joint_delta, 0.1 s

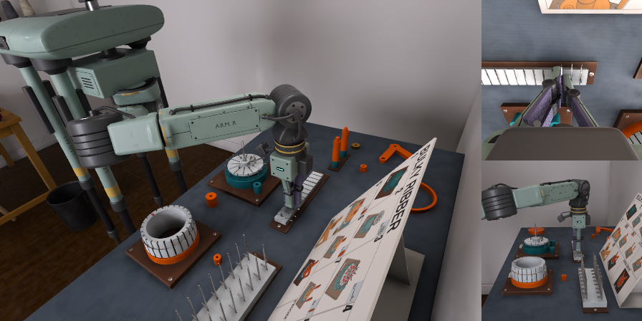R joints 50 107 -88 100 107 -89 50, 730 12 45, 0 0 -100, 0 -100 0, 1. Torso joints 578. Base. Camera 983 -438 516, -55 62 -55, 79 60 -11

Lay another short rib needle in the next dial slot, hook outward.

R504510525500514478468499 B500500500
